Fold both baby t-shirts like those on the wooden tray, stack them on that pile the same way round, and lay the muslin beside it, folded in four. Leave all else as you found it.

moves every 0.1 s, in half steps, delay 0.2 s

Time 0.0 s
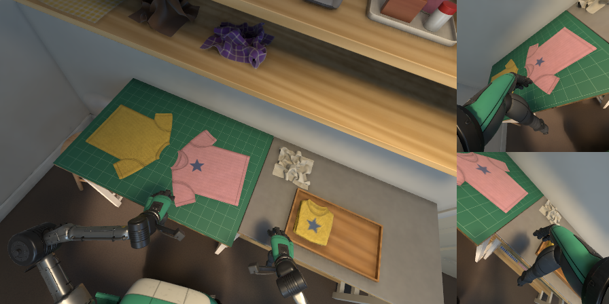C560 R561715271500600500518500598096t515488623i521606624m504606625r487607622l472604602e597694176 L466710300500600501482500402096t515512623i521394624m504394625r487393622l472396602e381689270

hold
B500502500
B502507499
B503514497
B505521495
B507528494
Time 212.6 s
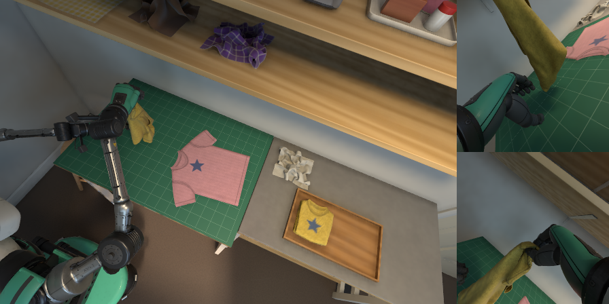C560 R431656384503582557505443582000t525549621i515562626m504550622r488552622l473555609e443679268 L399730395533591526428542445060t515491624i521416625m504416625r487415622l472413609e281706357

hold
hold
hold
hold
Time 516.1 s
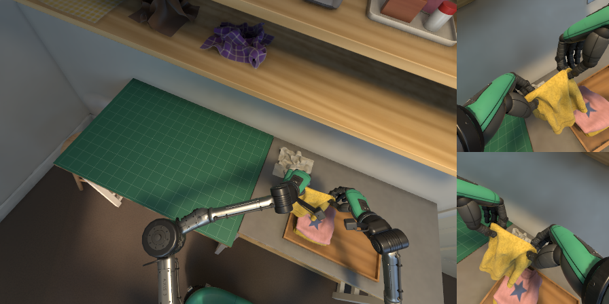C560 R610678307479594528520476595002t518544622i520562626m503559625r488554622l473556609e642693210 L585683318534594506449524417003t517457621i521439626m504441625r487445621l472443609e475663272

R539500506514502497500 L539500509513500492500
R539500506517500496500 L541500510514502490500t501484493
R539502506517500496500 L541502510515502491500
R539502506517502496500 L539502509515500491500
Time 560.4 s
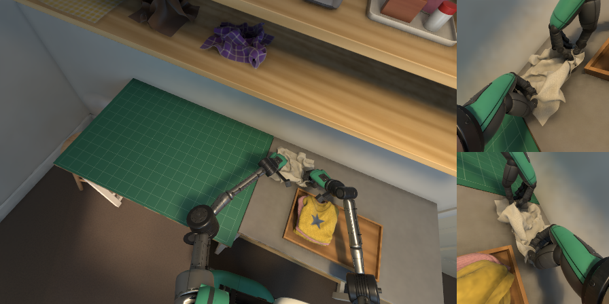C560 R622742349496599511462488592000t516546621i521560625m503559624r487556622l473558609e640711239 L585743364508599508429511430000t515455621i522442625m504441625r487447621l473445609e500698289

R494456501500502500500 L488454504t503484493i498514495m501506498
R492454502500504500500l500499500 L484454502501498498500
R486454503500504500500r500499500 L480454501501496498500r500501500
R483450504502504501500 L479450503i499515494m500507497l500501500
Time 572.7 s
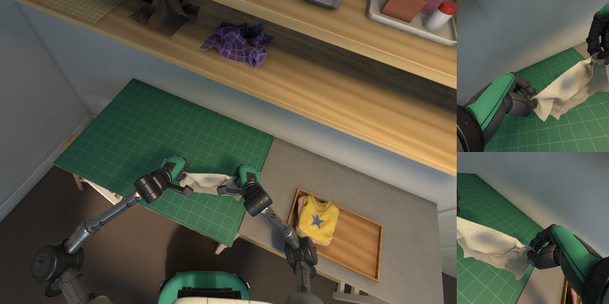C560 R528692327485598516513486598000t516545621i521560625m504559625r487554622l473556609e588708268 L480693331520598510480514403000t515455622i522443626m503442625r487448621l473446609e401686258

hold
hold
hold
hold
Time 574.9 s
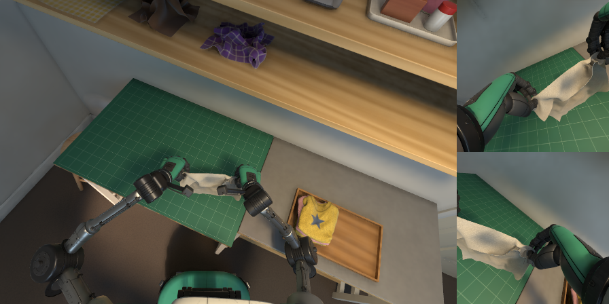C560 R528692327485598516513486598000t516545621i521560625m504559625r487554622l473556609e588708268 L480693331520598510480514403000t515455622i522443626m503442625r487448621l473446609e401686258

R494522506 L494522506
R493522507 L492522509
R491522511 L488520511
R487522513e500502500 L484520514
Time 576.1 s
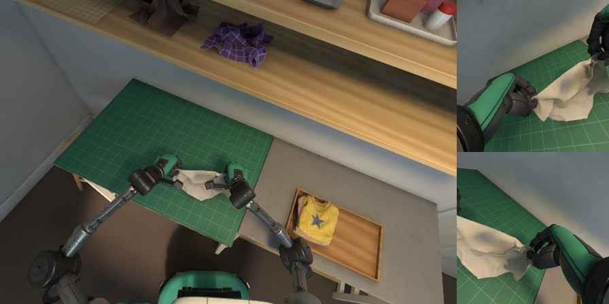C560 R519705336485598515513487598000t516545621i521560625m504559625r487554622l473556609e583711267 L471707339520598509480513403000t515455622i522443626m503442625r487448621l473446609e399690254

R487518532 L484518532
R487518532 L487518532
R489518531 L489516531
R493516529 L492516531
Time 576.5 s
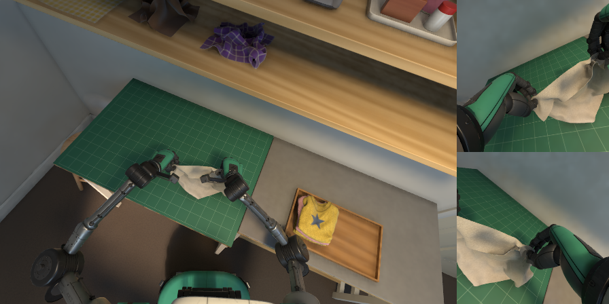C560 R516709343485598515513487598000t516545621i521560625m504559625r487554622l473556609e580711268 L467711346520598509480513403000t515455622i522443626m503442625r487448621l473446609e400691255

R496516528 L493516529
R496514528 L494514527
R497512527 L497512527
R499512523 L498512525
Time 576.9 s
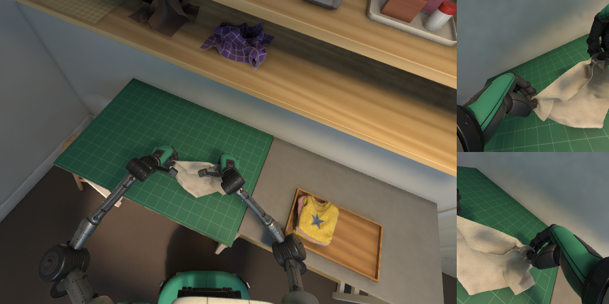C560 R514713349485598515513487598000t516545621i521560625m504559625r487554622l473556609e577710269 L465715352520598509479513403000t515455622i522443626m503442625r487448621l473446609e403692258

R500512522 L497510522
R501510520 L500508519
R502508516 L501506517
R502504508 L501504510
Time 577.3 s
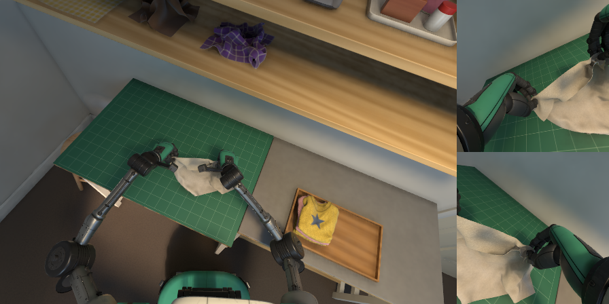C560 R513716355485598515513487598000t516545621i521560625m504559625r487554622l473556609e575709270 L465718358520598509479513403000t515455622i522443626m503442625r487448621l473446609e406693260

hold
hold
hold
hold
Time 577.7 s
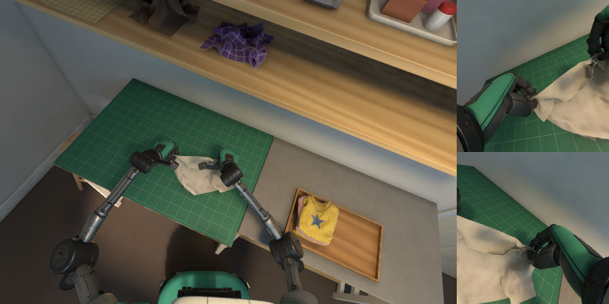C560 R514717357485598515513487598000t516545621i521560625m504559625r487554622l473556609e575709271 L465719360520598509479513403000t515455622i522443626m503442625r487448621l473446609e408694262

hold
R508498503 L506496502
R515494503 L513492502
R521492504 L519490503503498499500
R523492505 L523490505e508492510
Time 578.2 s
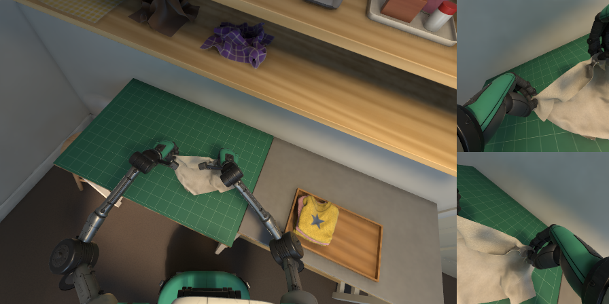C560 R514717357485598516513486598000t516545621i521560625m504559625r487554622l473556609e575709271 L465718360520598509480513403000t515455622i522443626m503442625r487448621l473446609e408694262

R522492510 L522492510
R523494512 L521494511
R523498515 L522498514
R522500517503500499500 L522500517502500501500
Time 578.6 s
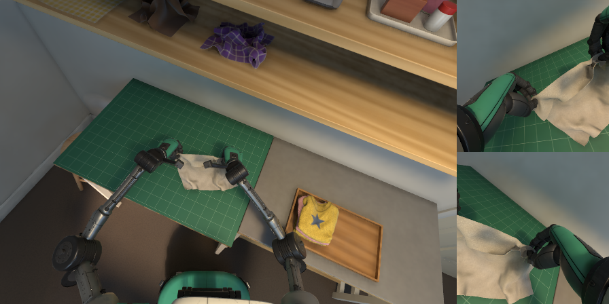C560 R518715359485598516513486598000t516545621i521560625m504559625r487554622l473556609e577708270 L470717362520597510480514403000t515455622i522443626m503442625r487448621l473446609e410693264

R522502521 L522502521
R522506524 L521504526503500499500
R521506526503500499500 L520504527
R519508526 L516508527503500499500
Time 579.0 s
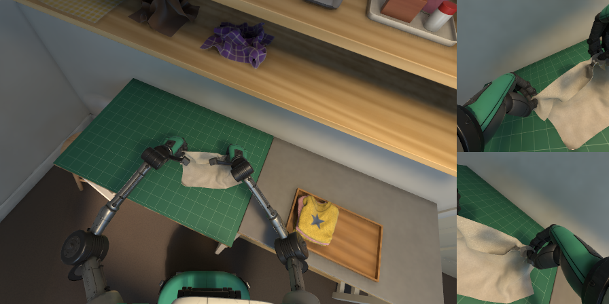C560 R523716362485597517513485598000t516545621i521560625m504559625r487554622l473556609e579708271 L474717365519598511480515403000t515455622i522443626m503442625r487448621l473446609e415693268

R514508526 L513508525
R510510525 L510510525503500499500
R508512524503500499500e501492506 L505510525
R506512523 L504512524503498499500
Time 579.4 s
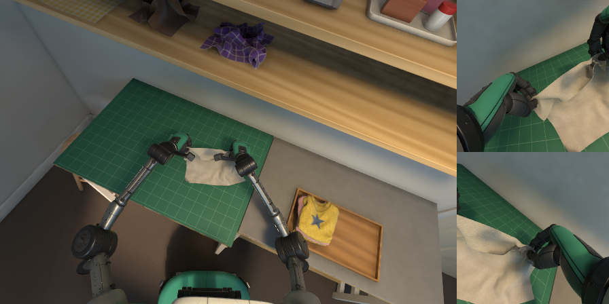C560 R527717368485597517513484598000t516545621i521560625m504559625r487554622l473556609e579706271 L478719371520597512480516403000t515455622i522443626m503442625r487448621l473446609e420693271

R503512521 L503512521
R500512519 L500510519
R499512516503500499500 L498510518503500499500
R500510514 L496508514
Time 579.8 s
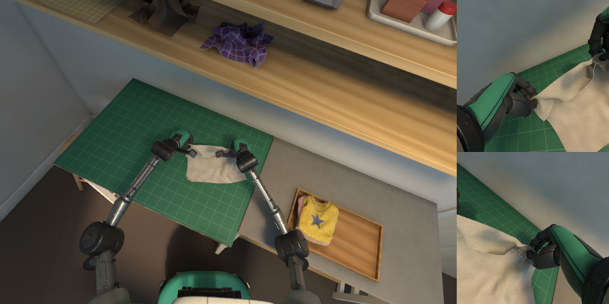C560 R528720373485597518513484598000t516545621i521560625m504559625r487554622l473556609e578705273 L479721376520597513481517403000t515455622i522443626m503442625r487448621l473446609e424693274

L497506508
hold
hold
hold
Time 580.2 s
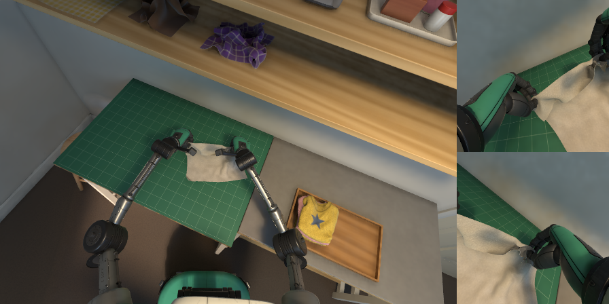C560 R528722376485597519513483598000t516545621i521560625m504559625r487554622l473556609e577704273 L479723379520597514481518404000t515455622i522443626m503442625r487448621l473446609e427693275

R501506506 L499504504
R501512510503500499500 L501512510503500499500
R501518513504500501500 L503518514
R501522513504500501500 L503520514504500498500
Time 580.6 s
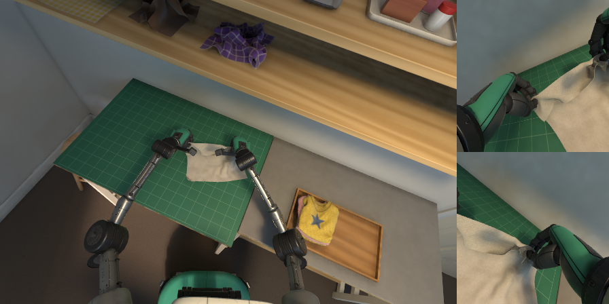C560 R528723377485597520513482598000t516545621i521560625m504559625r487554622l473556609e576704273 L479724380520597514481518404000t515455622i522443626m503442625r487448621l473446609e427694275

R503524514506502499500 L502522516506500499500
R502526516506502499500 L502526516506500499500
R504530517506500499500 L501528517506500499500
R504532517507500500500 L502530518507500497500
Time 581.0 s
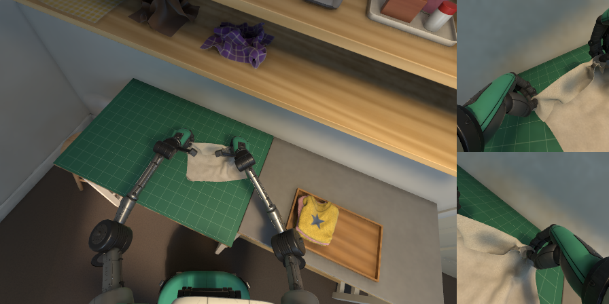C560 R528728380486596523513479597000t516545621i521560625m504559625r487554622l473556609e575705273 L480729383521596517480521404000t515455622i522443626m503442625r487448621l473446609e429695275

R504532517507500500500 L504530517508500498500
R502532516506500499500 L500532514
R501530513506500499500 L500530514506500499500
R500530512506500499500 L500530514506498499500
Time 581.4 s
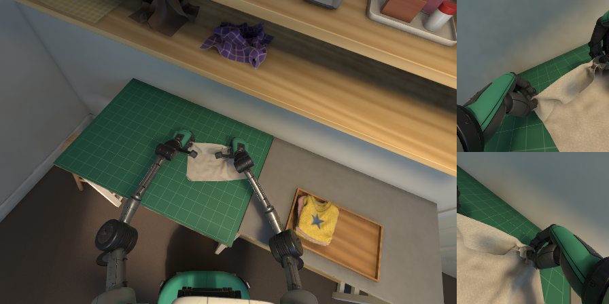C560 R529734384486595527513475596000t516545621i521560625m504559625r487554622l473556609e574706272 L480735387522595521480526405000t515455621i522443626m503442625r487448621l473446609e433697276

R501528510506500499500 L500528512506498499500
R502526508506500499500 L499524509506500499500
R500522507 L499520509506500499500
R500518507504502501500 L500518507
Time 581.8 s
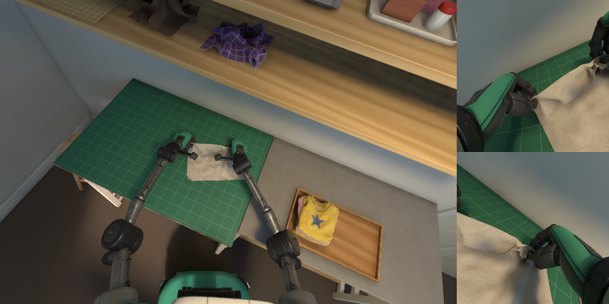C560 R529741387487594531513471595000t516545621i521560625m504559625r487554622l473556609e571707272 L480742390523594524481529406000t515455621i522443626m503442625r487448621l473446609e437699276

R501508506t501508497i500490497m500497499r500502500l499502500 L500510507t502490496i498510496m501504498r500498500l500497500
R503502507t500496501i500496499m499500500r500505500l499505500 L500500507t501501500i499503498m501501499r500495500l500494500
R502496508t499483503i500505500m500507501r500512500l500510500 L501494506t500515503i499493500m501493500r500489500l500489500
R502496508t499487503i500502500m500502500r500506500l500506500 L501496506t500512503i500498500m500498500r500494500l500494500
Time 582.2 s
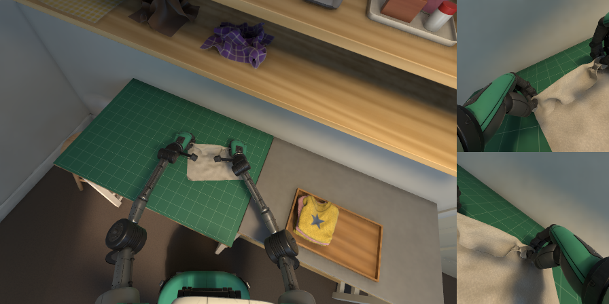C560 R529744388487594533513469594000t516545621i521560625m504559625r487555622l472557609e570708272 L481745392523594526481531407000t515455622i521443626m504442625r487447621l473445609e440700277

R500494507t499485502i500508500m500507500r500508500l500508500 L502496508t500516503i500492501m500493501r500491500l500493500
R500494507t499495501i500502500m500501500r500501500l500502500 L503494509t500505500i500498500m500498500r500497500l500497500
R500496507t500493500i500507500m500507500r500507500l500507500 L503494509t500507500i500493500m500493500r500492500l500492500
R501498506t500492500i500508500m500508500r500508500l500508500 L502496508502500501500t500509500i500490500m500490500r500490500l500490500
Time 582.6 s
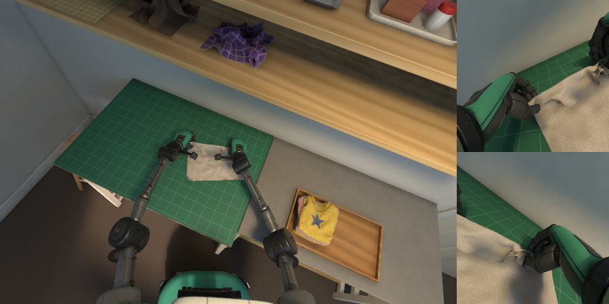C560 R529743390487594533514469594020t515529624i521564625m504564625r487565622l472567609e568706273 L481744393523594526481531407018t515470625i521437626m504437625r487437621l473436610e442698278

Rm500508500l500508500 Ll500491500
R502498501 Lm500495500
hold
R500498500
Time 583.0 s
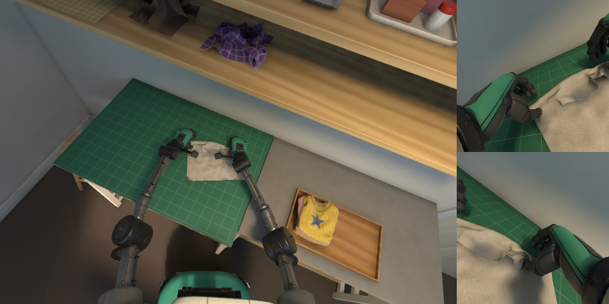C560 R530743391487594533514469594036t515521624i521572625m504573625r487573622l472575609e567705274 L481744395523594526481531407037t515479625i521427626m504427625r487427621l473425610e444697279

hold
R498498499t500499500i500501500m500501500r500501500l500501500 L500498500t500501500i500499500m500499500r500499500l500499500
R498490499498498499500 L500490500497500501500
R500482500497498498500i500501500r500501500 L500480500
R500476500496498499500 L501474498496498502500
R499476497496500499500 L499472497495498504500
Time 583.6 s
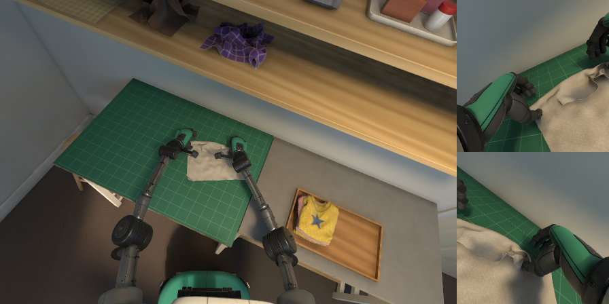C560 R529742391487594532513469594039t515520624i521573625m504574625r487574622l472576609e567704274 L481743395523594526481530407040t515480625i521426626m504426625r487425621l473424610e445696279

R499472497494498498500 L501470496495500504500
R501472498495498497500 L501470496495500504500
R499474497494496498500 L501472496495500504500
R501474496492496497500 L500474493494498506500e492480505
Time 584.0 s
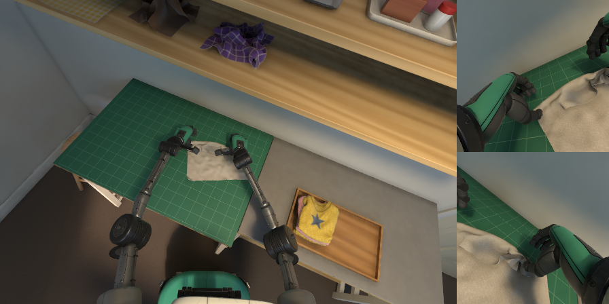C560 R529737391487595529512472595039t515520624i521574625m504574625r487575622l472577609e568702275 L481738394521595523481527406040t515480625i521426626m504426625r487425621l473424610e443694280

R502474494493496496500 L500476488494498506500
R505474489493494496500 L500476481492496505500
R509476482492492495500 L500478471491496506500
R512474477490490493500 L498476466492494509500
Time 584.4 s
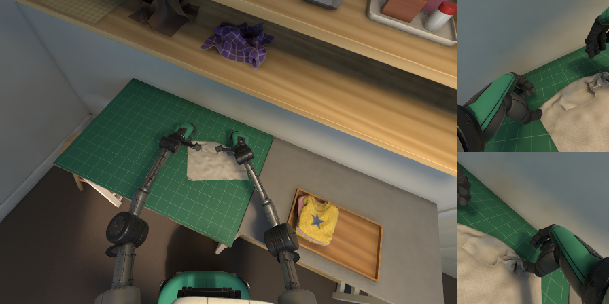C560 R530732390489596524509477597039t515520624i521574625m504574625r487575622l472577609e568699276 L481732393517597520481523405040t515480625i521426626m504426625r487425621l473424610e442691280

R514476471490488493500 L499480457492492509500
R516476468490486493500e535498497 L499482454493492507500
R517480466492486495500 L500484452493492507500
R520482465492488495500 L502488453491494506500
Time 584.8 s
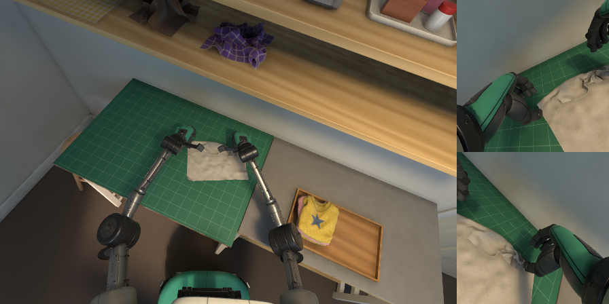C560 R532727385492598517501483598039t515520624i521574625m504574625r487575622l472577609e572699276 L481728386511598515485517403040t515480625i521426626m504426625r487425621l473424610e435690279

R520490465492488495500 L502494453492494505500
R518494469493488496500 L501496458494494506500
R514500471495490497500 L502500461495496504500
R514502471495492497500 L502504463493496503500
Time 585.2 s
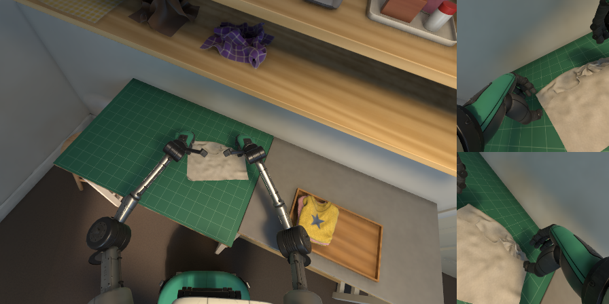C560 R536724378495599511491488599039t515520624i521574625m504574625r487575622l472577609e579700275 L480725376506599511490512401040t515480625i521426626m504426625r487425621l473424610e428691276

R516508472495492497500 L504508464493496503500
R515508474497492498500 L505510467496496502500
R514512475497492498500 L505512467496496502500
R512514477498494496500 L505516467e485502493
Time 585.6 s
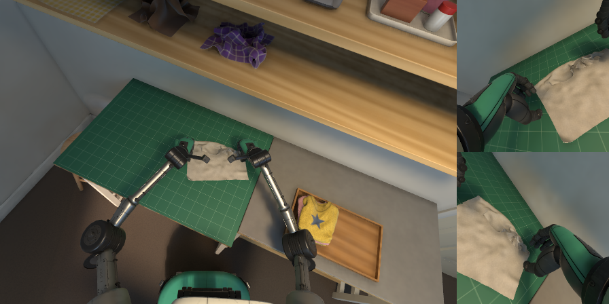C560 R539724372497600508484492598039t515520624i521574625m504574625r487575622l472577609e585702272 L481726368503600508493508401040t515480625i521426626m504426625r487425621l473424610e425693274

R511516479497494498500 L502516471496498502500
R510516478498494499500 L503516473
R510514480498494499500 L505518474499498502500
R510518480 L505518477499498502500
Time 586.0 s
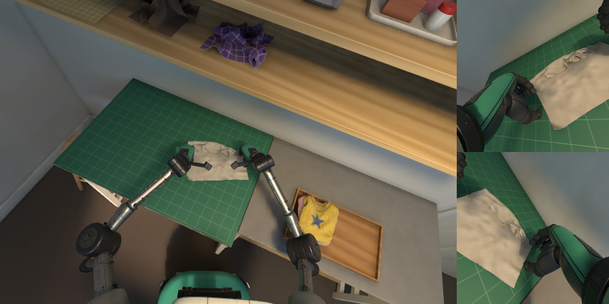C560 R542728367498600506479494598039t515520624i521574625m504574625r487575622l472577609e589705269 L481729361501600506495506400040t515480625i521426626m504426625r487425621l473424610e422694272

R510516485500498500500 L504516479
R507514485500496500500 L502514482498498499500
R505508492 L502508489
hold
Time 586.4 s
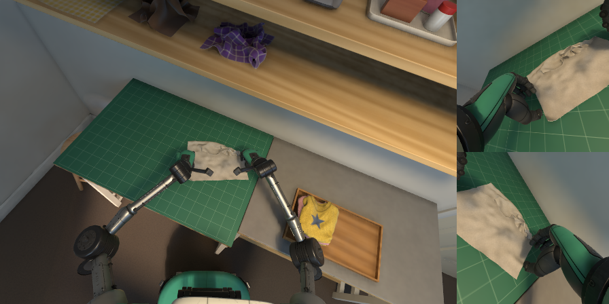C560 R544731363499600505476494597039t515520624i521574625m504574625r487575622l472577609e593708266 L482732356500600506496506400040t515480625i521426626m504426625r487425621l473424610e420696270

hold
hold
R500506500 L500506500499500502500
R500512500498502499500 L499512502
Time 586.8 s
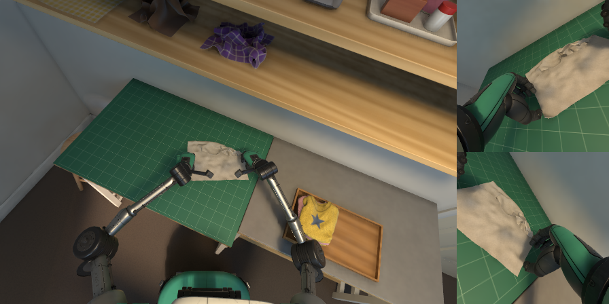C560 R545732362499600505475495597039t515520624i521574625m504574625r487575622l472577609e594709265 L483733355501600505497505400040t515480625i521426626m504426625r487425621l473424610e420696270

R501520503 L499520502
R501522503 L499522504
R501526503 L499524504498502499500
R501526503499502502500 L499526504
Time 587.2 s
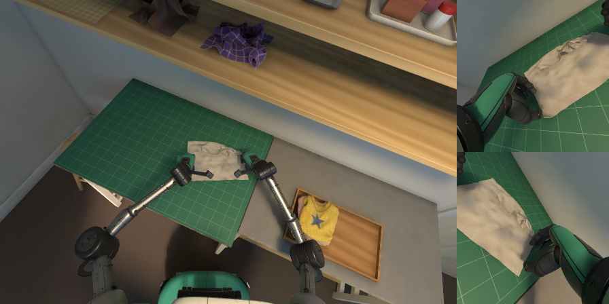C560 R545735362499600504476496597039t515520624i521574625m504574625r487575622l472577609e593709265 L482737355500600505497505400040t515480625i521426626m504426625r487425621l473424610e420697270

R502528501497502501500 L499528504499502502500
R502528501 L499528504
R501526503 L498526503
R501522503500502500500 L498524503498500499500
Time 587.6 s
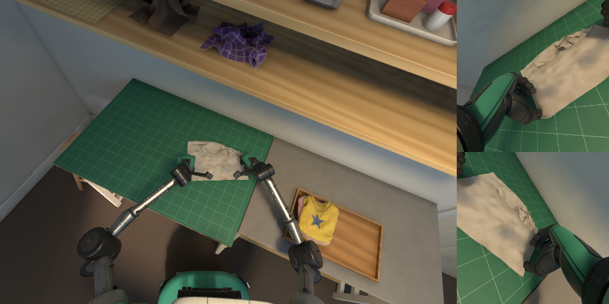C560 R545741363499600503476497597039t515520624i521574625m504574625r487575622l472577609e592711264 L482742356500600503496503400040t515480625i521426626m504426625r487425621l473424610e421699269

R502520501 L499518504
R500516500 L499516502499500502500
R500508500498500499500
L500502500
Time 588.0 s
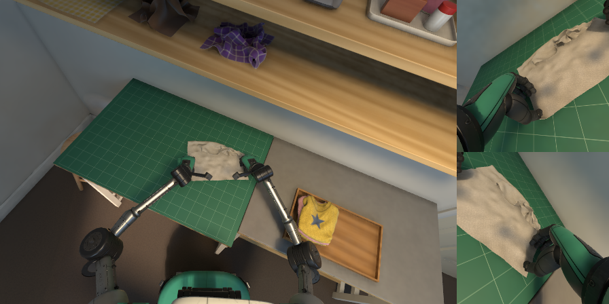C560 R545746363499600503477497597039t515520624i521574625m504574625r487575622l472577609e591712264 L482747357500600502496502400040t515480625i521426626m504426625r487425621l473424610e422701269

R500498500500500500500
hold
R500500500
R500502500 L501502498
R500506500 L500504500
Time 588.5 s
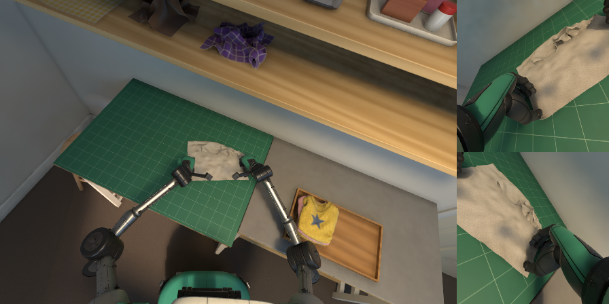C560 R545747363499600502477498597039t515520624i521574625m504574625r487575622l472577609e591712264 L482748357499600502496502400040t515480625i521426626m504426625r487425621l473424610e423701269

R500508500 L500506500
R501510498 L500508500
L500508500
L500510500
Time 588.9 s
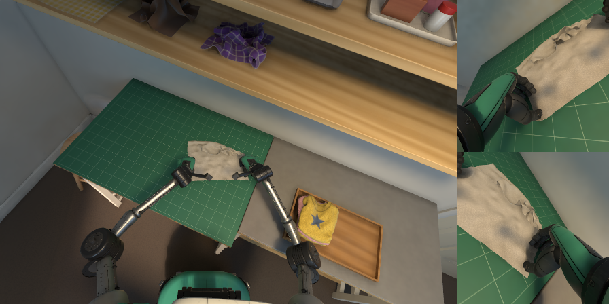C560 R545747363499600502477497597040t514519624i521574625m504574625r487575622l472577609e591712264 L482749357499600503496503400040t515480625i521426626m504426625r487425621l473424610e423701269

R500510500t501499500
Lt501501500
hold
Rt501498501
hold
Rt502498501 Lt502501500
R502512501
R502512501498500499500 L499510502498500499500
R500512500496500499500 L499510502496500499500
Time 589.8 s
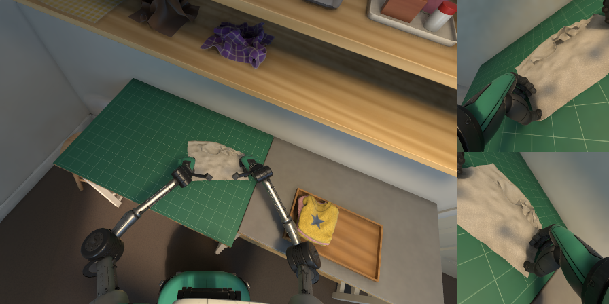C560 R545747363499600502477498597039t514520624i521574625m504574625r487575622l472577609e591712264 L482749357499600502496502400040t514480624i521426626m504426625r487425621l473424610e423701269

R499512502496500499500
R499510502496500499500 L501510503494500501500
R500510500496500499500t502498500
R500512500496500499500 L499510502494500501500
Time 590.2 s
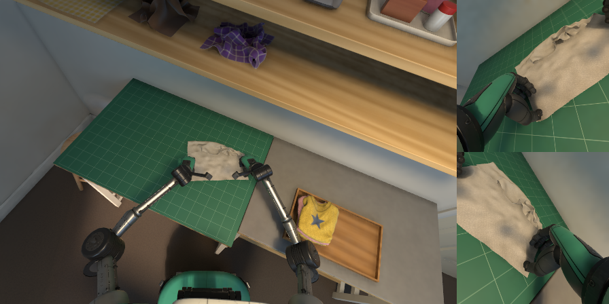C560 R545747363500600500477500597039t515520624i521574625m504574625r487575622l472577609e590711265 L482749357500600501495501400040t515481624i521426625m504426625r487425621l473424610e423701270

L500508500t499500500
R500512500497500498500t499500500 Lm500498501
Rt499501500i500501501
Rm501501501
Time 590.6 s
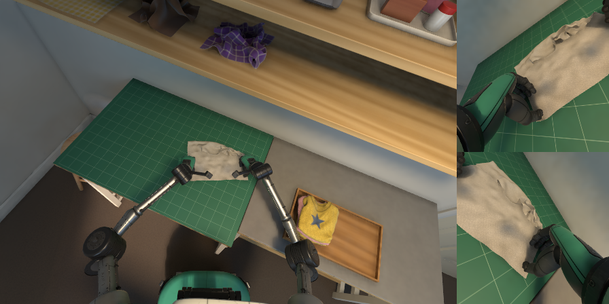C560 R545747363500600499477501597041t517518624i521574625m504574625r487575622l472577609e589711265 L482749358499600498495498400040t516481624i521426625m504427625r487425621l473424610e424701270

Rt499501500
Rm500502501 Li501499500m500498501
Ri501502500
hold
Li500499500m500497501
Ri501502501 L500510500
R501512498500500500500 L500510500500500500500
Ri500503501
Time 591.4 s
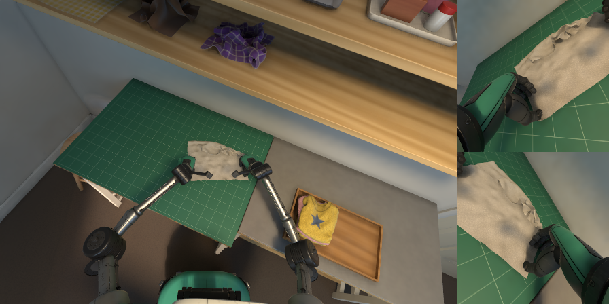C560 R545747363500600499477501597040t515519624i521574625m504574625r487575622l472577609e589711266 L482749358499600498495498400040t515481624i521426625m504426625r487425621l473424610e425701270

R501514498m500502501 L498510499500500500500i500498500
R500514500497500501500
L500512500
Li500500501m500497502
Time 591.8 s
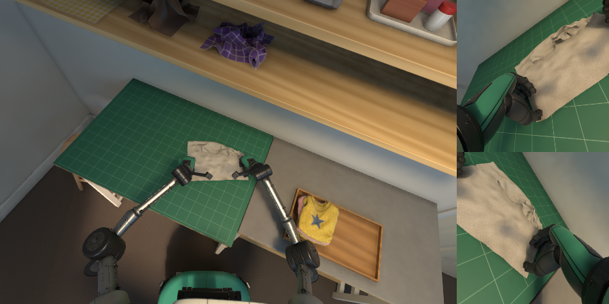C560 R545747363500600500477500597040t515519624i521574626m504575625r487575622l472577609e590711265 L482749357499600500495500400041t515481624i521425625m504426625r487425621l473424610e424701270

Ri500503500
hold
Rm500501501
hold
Ri501501500
R500512500498500499500
R500512500500500500500 L497512501500500500500
Li500500499
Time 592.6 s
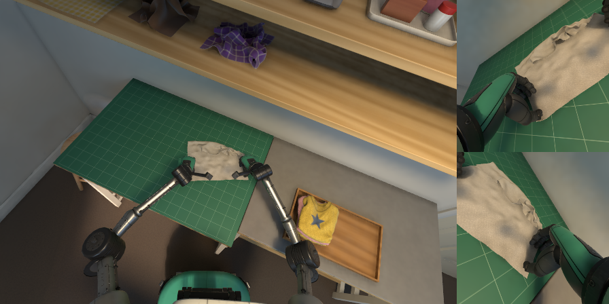C560 R545747363500600500477500597041t515519624i521575626m504574625r487575622l472577609e590711265 L482749357499600501495500400041t515481624i521425626m504426625r487425621l473424610e424701270

R500512500500500500500i499500500 L500510500500500500500m500496501
Ri499499500
Rt501501500 Lt500499500
Rt501502500i500497500m500499500r500499500l500499500 Lt501498500i500502500m500500501r500502500l500501500
